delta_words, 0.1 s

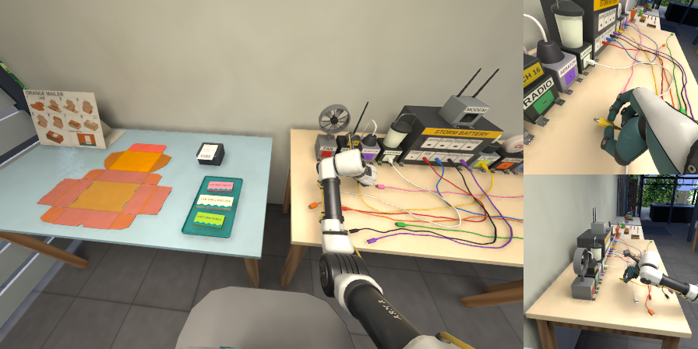R 380 530 479, 4 88 47, 100 0 -8, 1, tips 18 35 107, 21 57 109, 6 45 62, -10 43 56, -22 42 51. Base. Camera 582, 0 74 68, 100 0 0

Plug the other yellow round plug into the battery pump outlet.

R right 0 close 1t503510495i500489494m500500500r500501499l500500500 B505475499
